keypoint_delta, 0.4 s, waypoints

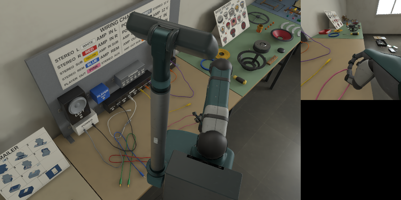R 290 1260 903, -41 75 51, 83 8 55, 0, tips 19 38 107, 23 51 108, 7 45 63. Base. Camera 1326, 0 77 64, 100 0 0

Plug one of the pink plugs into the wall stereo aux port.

R534550504514492524516489521t500508495i498494496m500500501 B500500500
